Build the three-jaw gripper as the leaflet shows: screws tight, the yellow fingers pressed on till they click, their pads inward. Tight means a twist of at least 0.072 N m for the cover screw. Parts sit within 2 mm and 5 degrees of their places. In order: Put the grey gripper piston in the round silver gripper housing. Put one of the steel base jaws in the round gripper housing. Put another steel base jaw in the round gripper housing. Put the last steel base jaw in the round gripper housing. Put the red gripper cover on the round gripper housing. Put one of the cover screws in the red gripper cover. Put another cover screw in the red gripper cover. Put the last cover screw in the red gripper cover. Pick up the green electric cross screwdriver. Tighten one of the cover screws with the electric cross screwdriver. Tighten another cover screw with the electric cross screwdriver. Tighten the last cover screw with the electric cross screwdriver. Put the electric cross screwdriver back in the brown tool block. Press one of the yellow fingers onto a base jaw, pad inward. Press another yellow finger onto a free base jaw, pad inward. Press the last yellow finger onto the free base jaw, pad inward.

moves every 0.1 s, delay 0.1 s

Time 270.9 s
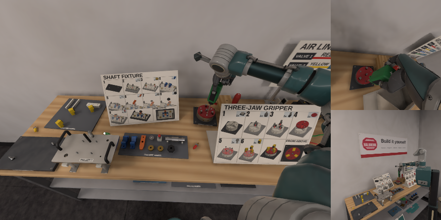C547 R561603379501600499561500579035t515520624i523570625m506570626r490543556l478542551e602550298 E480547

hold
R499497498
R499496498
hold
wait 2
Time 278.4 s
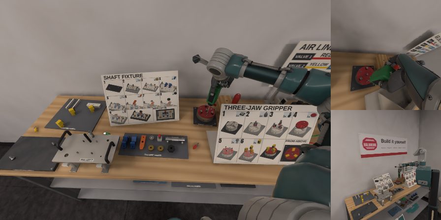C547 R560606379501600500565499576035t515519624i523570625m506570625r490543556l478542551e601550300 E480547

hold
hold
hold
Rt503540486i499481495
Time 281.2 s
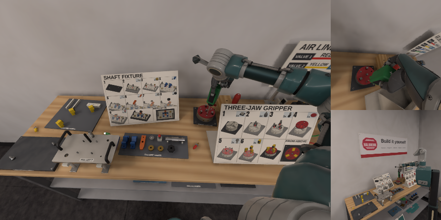C547 R560606379501600500565499576035t514519624i525569625m507570625r490543556l478542551e602550300 E480547

hold
hold
Rt511540485m498478491
hold
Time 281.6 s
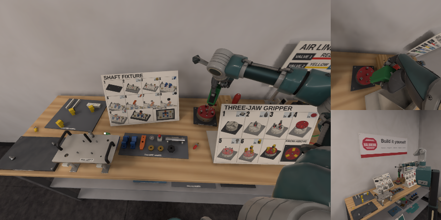C547 R560606379501600500565499576035t510520624i525568625m507572625r490543556l478542551e602550300 E480547

hold
Rt516540485
hold
Rt518541485
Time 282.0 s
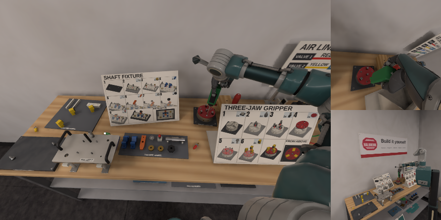C547 R560606379501600500564499577035t508520624i525568625m507572625r490543556l478542551e602550299 E480547

hold
Rt520541484i496484495
hold
hold
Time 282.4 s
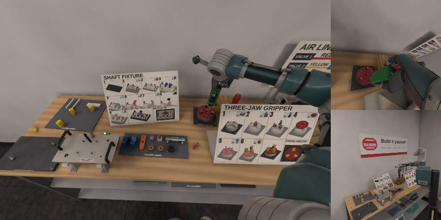C547 R560606379501600500564499577035t508520624i524568625m507572625r490543556l478542551e602550299 E480547

Rt521541484i497483495
hold
R500503498
hold
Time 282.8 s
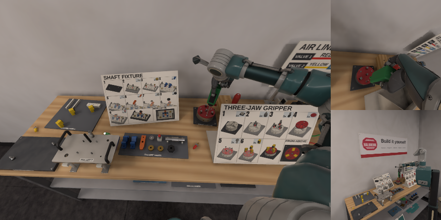C547 R560606379501600500564499577035t512519624i524569625m506571625r490543556l478542551e602550299 E480547

hold
R499502498
R499501498
R499500499500499500500
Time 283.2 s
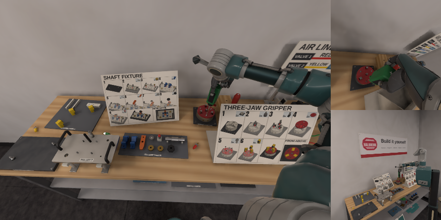C547 R560606379501600500564499577035t517519624i523570625m506570625r490543556l478542551e602550300 E480547

R499500499500495500500
R499500498500493500500i498480494m499481492
R499500498500493500500t506541485
R499499498500496500500t502540485m500484493
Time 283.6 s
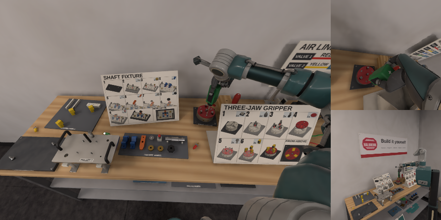C547 R560606379501600500557500582034t526520624i522571625m505567625r490543556l478542551e603551298 E480547

R499498498t499540485
R499497498
R499495498t497540485
R500494498
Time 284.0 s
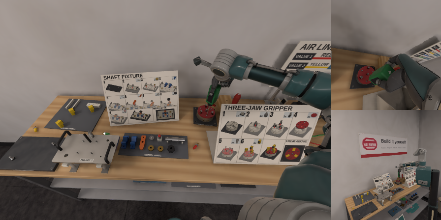C547 R560606379501600499555500584034t525520624i522571625m505568625r490543556l478542551e604551297 E480547

R500493498
R499492498t497540485
hold
Rt496539486
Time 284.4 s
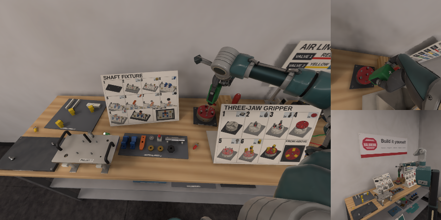C547 R560604378501600500555500583035t523520624i522571626m505568625r490543556l478542551e604551296 E480547

hold
Rt496539486
hold
R499499498
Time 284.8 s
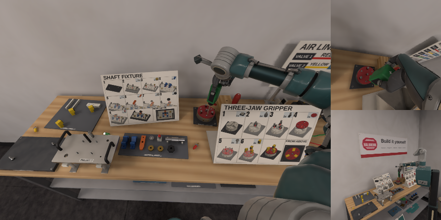C547 R560605379501600499555500583035t519520624i522571625m505569625r490543556l478542551e604551297 E480547

hold
hold
hold
R499498498500503500500t500540485i499480494m500481492
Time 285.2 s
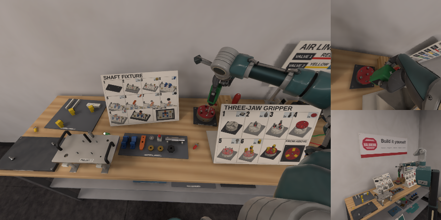C547 R560605379501600499556500583035t517520624i522571625m505570625r490543556l478542551e604551297 E480547

R499497498500505500500
R499496499
R500495499
R500493498
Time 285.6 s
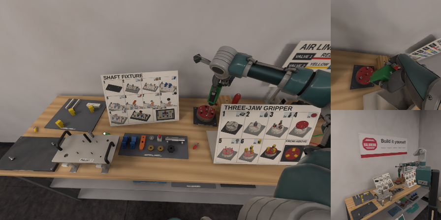C547 R560604379501600499559500581035t514520624i523570625m505571625r490543556l478542551e603551297 E480547

R499491498
R499486498
R500482499e500494499
R506480503500498500500
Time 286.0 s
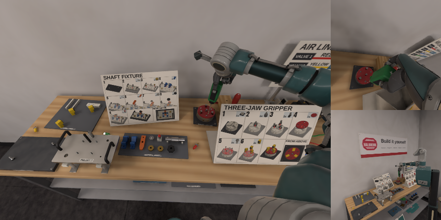C547 R560600379501600499559500581035t514520624i523570625m505571625r490543556l478542551e603550297 E480547

R513481508500494500500
R523487516501489500500
R531494522501485500500
R534498524500484499500
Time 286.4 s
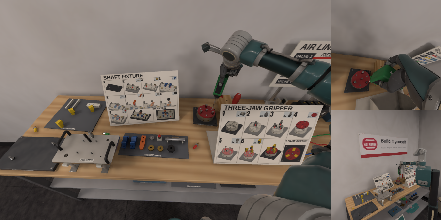C547 R568594384501600500549500587035t514520624i523570625m505571625r490543556l478542551e605549295 E480547

R534498524500484499500
R532497525501484500500
R533497525501483500500
R534498524501483500500e495497506
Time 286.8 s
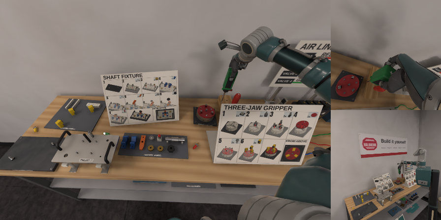C547 R582594395502600499528501596035t513520624i523570625m505571625r490543556l478542551e606550293 E480547

R532498523501484500500
R527498520501487500500t504539486m500479492
R520501515501490500500
R512505509501493500500
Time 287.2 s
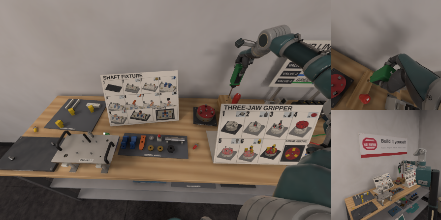C547 R595595405501600499507501600035t513520624i523570626m505571626r490543556l478542551e602549297 E480547

R506508503
R502507500501499500500
R500506498
R499503498
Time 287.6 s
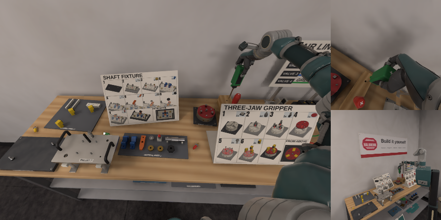C547 R598598407501600500501500600035t513520624i523570626m505571626r490543556l478542551e601550299 E480547

Rt505539486
hold
hold
hold
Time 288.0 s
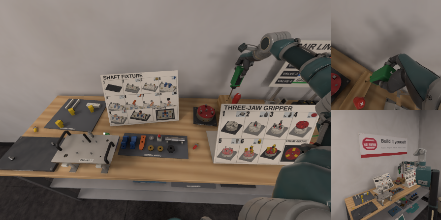C547 R598599407501600500502500600035t514520624i523570626m505571626r490543556l478542551e601551299 E480547

hold
R499497497
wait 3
R497500498
R496503499
R496504500
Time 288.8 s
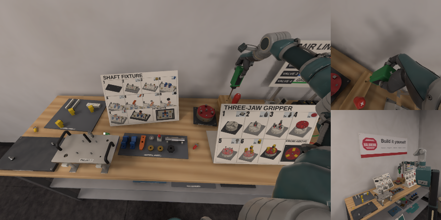C547 R597600407501600500502500600035t514520624i523570626m505571626r490543556l478542551e601551300 E480547

R497503500
R498502499
R499502498
R499502497
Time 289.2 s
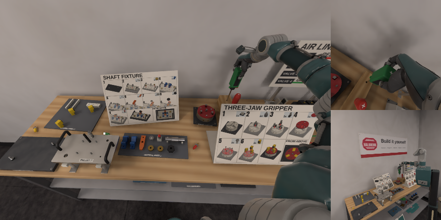C547 R597602408501600500502500600035t514520624i523570626m505571626r490543556l478542551e600551300 E480547

R499502497
R499502497
R499502498
R499502498t505539486
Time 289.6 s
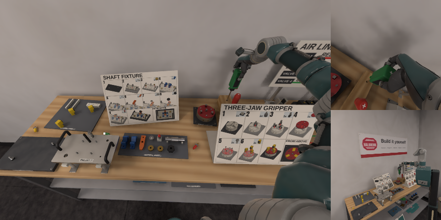C547 R597604408501600500502500600035t514520624i523570626m505571626r490543556l478542551e600552300 E480547

R498501498
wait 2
R499498497
hold
R499499498
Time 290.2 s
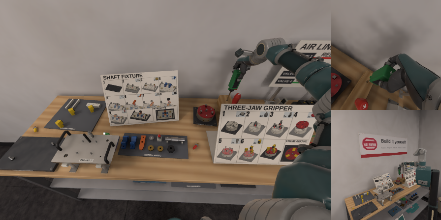C547 R597605408501600500502500600035t515520624i523570626m505571626r490543556l478542551e600552300 E480547

R499503498
R499507498
R499512498
R499515498
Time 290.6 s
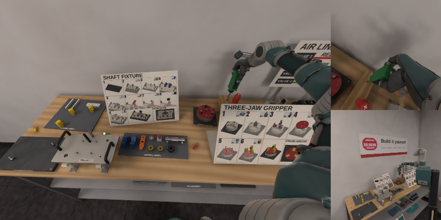C547 R597608408501600500502500600035t515520624i523570626m505571626r490543556l478542551e600553300 E480547

R499517497
R499516497
R499513498
R498509498
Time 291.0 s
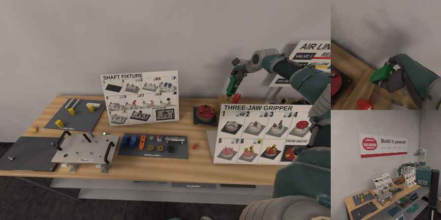C547 R597616408501600500502500600035t515520624i523570626m505570626r490543556l478542551e600555301 E480547

R498506498e497500504
R498503497
R499501498
R499501497
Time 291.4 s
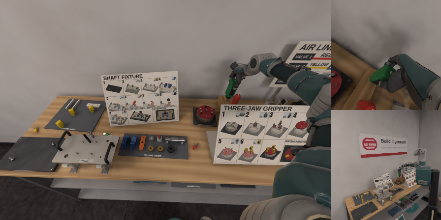C547 R597620408501600500502500600035t515520624i523570626m505570626r490543556l478542551e599556301 E480547

hold
R499501497t503530491i499484495m500484494
Rt501511498i500495499m500494498
Rt500499500i500501500m500501500
Rt500499500i500502500
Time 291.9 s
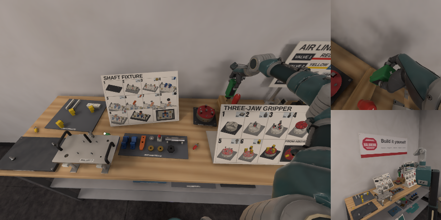C547 R597620408501600500502500600037t515519624i524571625m506571625r490543556l478542551e600556302 E480547

Rt500499500i500502500m500502500
Rt500499500i500502500m500502500
Rt500495500i500505500m500506500r500499501l500499501
R499499498t500491500i500510500m500511500r500500503l500500503
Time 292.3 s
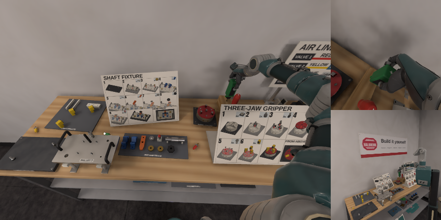C547 R597620408501600500502500600042t515517624i524573625m506573626r490543556l478542551e599556302 E480547

Ri500511500m500511500r500499505l501498505
Rt500495500i500507500m501507500r500497505l501499503
Rt500499500r500498506l501497504
Rr500500503
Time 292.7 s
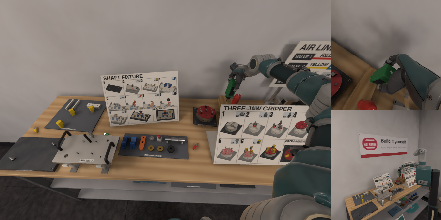C547 R597620408501600500502500600061t515508624i524584626m506584626r490541561l479540555e599556302 E480547

R499497498t500501500r500501503l501499503
R499492498r500500502
R499486498
R498480497l500501501
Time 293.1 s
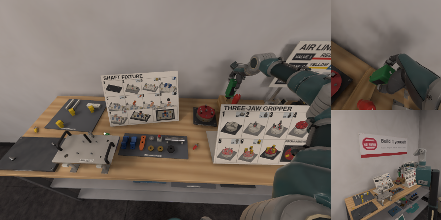C547 R597618408501600500502500600060t515509624i524584626m507585626r490541565l479538559e599556302 E480547

R498475497
R498471498
R499470498
R499474498
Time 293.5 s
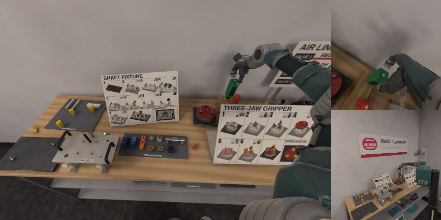C547 R597608408501600500502500600060t515509624i524584626m507585626r490541566l479539559e600554301 E480547

R499480498
R499488498
hold
hold
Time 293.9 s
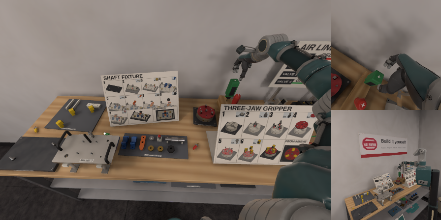C547 R597601408501600500502500600060t515509624i524584626m507585626r490541566l479539559e600552300 E480547

hold
Rt500499500i500501500m500499499
Rt500495501i498507501m499488496
Rt500487500i495514500m498469481
Rt500482499i494518499m499463462
Rt500484498i494514497m501472458
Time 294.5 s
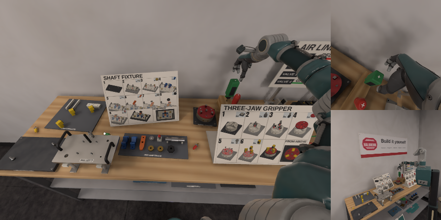C547 R597601408501600500502500600062t515501625i520594626m505563615r490541566l479539559e600552300 E480547

Ri496508498
hold
Rm500499494
Rm500500495
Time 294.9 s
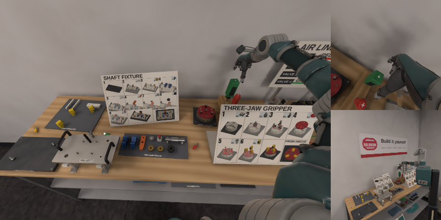C547 R597601408501600500502500600071t515488623i515606624m506543578r490541566l479539559e600552300 E480547

R495498497501499499500t500505501i499495501
R487496496503498499500t500510501i499489501
R479493495506497499500t500511501i500489501
R473490494507497499500t500513500i500488500
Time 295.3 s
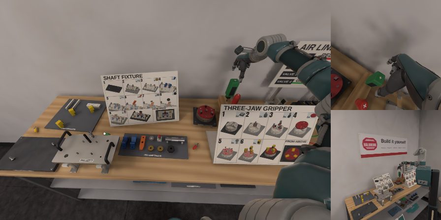C547 R594601407502600503500497600060t515495624i515597625m506543574r490541566l479539559e601552299 E480547

R466489492509496498500t500512500i500487500
R458487491511495497500t500512500i500487500e507498489
R453486490513494497500t500513500i500487500
R451486490513493497500t500512500i500487500
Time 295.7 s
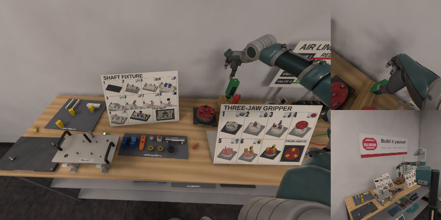C547 R579595406505598517493483598038t515509624i515582625m506543574r490541566l479539559e605551294 E480547

R452487491511493498500t500510500i500495500
R453486492509494499500t500507500i500495500
R452486492506494500500t500502500
R452486492503494500500t500499500i500500501
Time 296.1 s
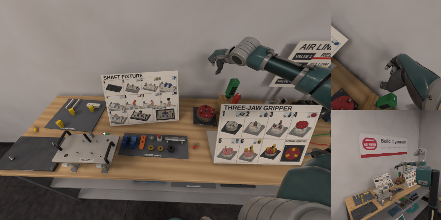C547 R559589403505594533484468593022t515521624i515574625m506543574r490541566l479539559e606552293 E480547

R452486492502494501500t501507499i501492499m500500499l500500499e490491512
R453486492501494501500t500502500i500499500m500500501l500500501e488490514
R455485492500494501500t501508499i501492499m500500499l500500499
R459487493500494501500t499498500i499502500m500500501l500500501
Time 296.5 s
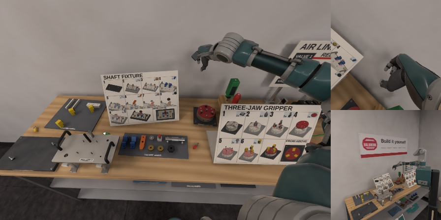C547 R539583401501593536476466591017t515524624i515569625m506543574r490541566l479539559e602549299 E480547

R466490494500495501500
R472492495
R481494496500498500500
hold
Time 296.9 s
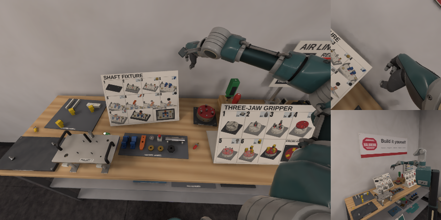C547 R526580399498593535471466589019t515523624i515571625m506543574r490541566l479539560e597546304 E480547

hold
hold
hold
hold
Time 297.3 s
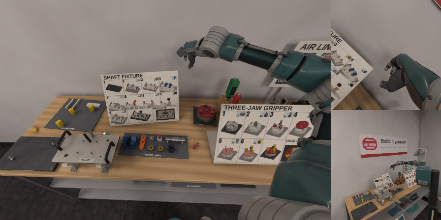C547 R525580399498593535470466589019t515523624i515571625m506543574r490541566l479539560e596546305 E480547

hold
R499499499
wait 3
B501502500
B503508500
B507518500
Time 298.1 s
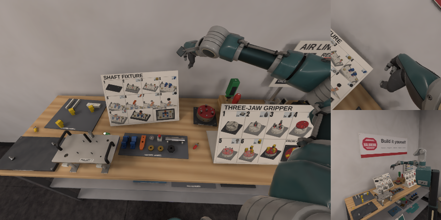C547 R525579399498593535470466589019t515523624i515571625m506543574r490541566l479539560e596546305 E480547

B511528499
B515536499
B518544500
B520550500
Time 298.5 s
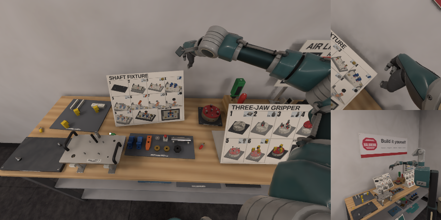C547 R524579399498593536470466589019t515523624i515571625m506543574r490541566l479539560e592546305 E480547

B522556499
B524560499
B525563499
B526565499
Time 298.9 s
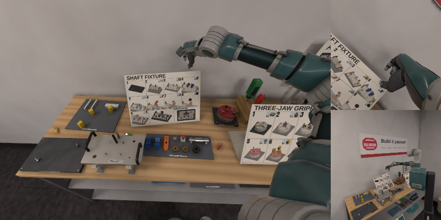C547 R525579399498593535470466589019t515523624i515571625m506543574r490541566l479539560e595546305 E480547

B526566499
B526565499
B525562499
B523558499
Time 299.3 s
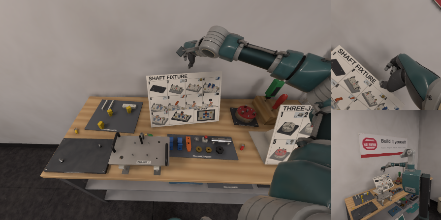C547 R525579399498593535470466589019t515523624i515571625m506543574r490541566l479539560e596546305 E480547

B521553499
B519547500
B516540500
B513532500
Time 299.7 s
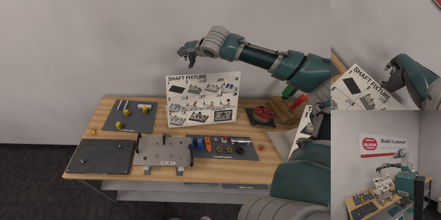C547 R526579399498593535470466589019t515523624i515571625m506543574r490541566l479539560e597546305 E480547

B509524499
B506515499
hold
hold
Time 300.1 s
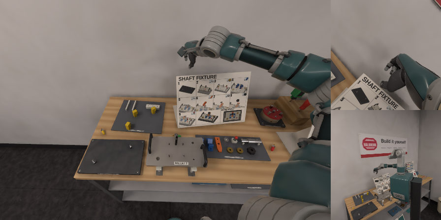C547 R526579399498593535470466589019t515523624i515571625m506543574r490541566l479539560e598546304 E480547

hold
hold
hold
hold
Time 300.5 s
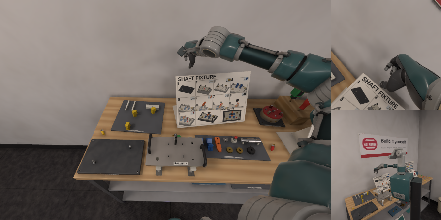C547 R525580399498593535470466589019t515523624i515571625m506543574r490541566l479539560e596546305 E480547

hold
hold
R499500498
R492503497500499500500
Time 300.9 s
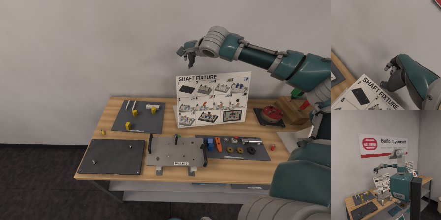C547 R525579399498593535470466589019t515523624i515571625m506543574r490541566l479539560e596546305 E480547

R483507496500498500500
R476510495500497500500
R471513495500496501500
R464517494500495501500
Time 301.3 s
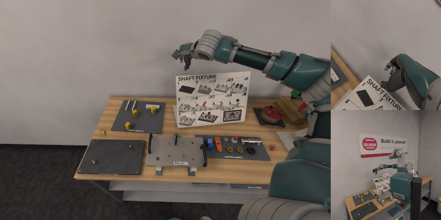C547 R519582398497594535468466588019t515523624i515571625m506543574r490541566l479539560e594546307 E480547

R458521492500494501500
R455522491500494501500e480503516
R455522492500494501500
R456524492499494500500
